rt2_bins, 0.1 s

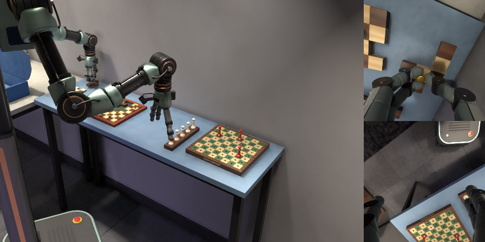R 435 -370 235, 0 0 -100, 0 100 0, 126, tips 0 -75 146, 12 74 147, -12 74 147. L 392 586 42, 0 0 -100, 67 74 0, 1, tips 0 9 146, 12 -11 147, -12 -9 147. Base. Camera -7 -1444 919, 38 78 -49, 91 -42 3

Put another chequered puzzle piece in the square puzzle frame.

0 128 128 128 128 128 128 0 128 128 128 128 128 128 128 128 128 128 128 135 128 128 128 255 128 128 128 128 128 128 128 128 128 128 128 128
